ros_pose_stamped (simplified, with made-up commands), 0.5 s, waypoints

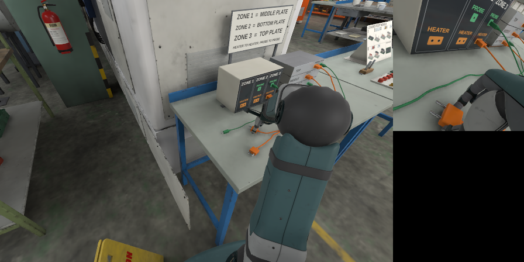R 563 -289 15, 16 15 -97, 65 -76 -1, 16, tips 15 25 125, 15 68 126, 6 45 65. Base. Head -15 42. Camera 21 151 575, 72 -19 -67, -26 -97 0
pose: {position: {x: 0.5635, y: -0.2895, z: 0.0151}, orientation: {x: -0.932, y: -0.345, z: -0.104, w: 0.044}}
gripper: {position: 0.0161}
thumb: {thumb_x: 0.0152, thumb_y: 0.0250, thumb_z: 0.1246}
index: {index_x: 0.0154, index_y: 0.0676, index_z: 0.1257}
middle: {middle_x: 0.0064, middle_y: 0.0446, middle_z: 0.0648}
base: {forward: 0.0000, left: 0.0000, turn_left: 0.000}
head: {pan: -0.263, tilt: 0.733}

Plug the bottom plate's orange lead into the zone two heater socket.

pose: {position: {x: 0.5568, y: -0.2913, z: 0.0126}, orientation: {x: -0.935, y: -0.131, z: -0.324, w: 0.053}}
gripper: {position: 0.0005}
thumb: {thumb_x: 0.0161, thumb_y: 0.0318, thumb_z: 0.1230}
index: {index_x: 0.0162, index_y: 0.0611, index_z: 0.1242}
middle: {middle_x: 0.0064, middle_y: 0.0447, middle_z: 0.0653}
base: {forward: 0.0000, left: 0.0000, turn_left: 0.001}
head: {pan: -0.262, tilt: 0.730}
